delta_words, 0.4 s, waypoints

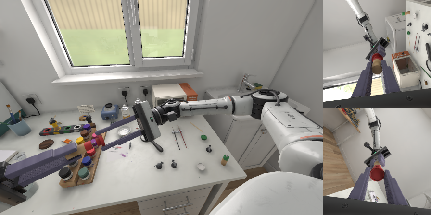R -168 269 233, -82 1 -57, -37 -77 52, 35. L -228 269 192, 82 0 57, -5 100 7, 22. Base. Head -35 34. Camera 580, 0 56 83, 100 0 0

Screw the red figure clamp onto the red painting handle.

R left 9 near 6 tipnear 14 tipright 10 close 35 L right 0 tipaway 14 tipleft 9 close 22 B500500500
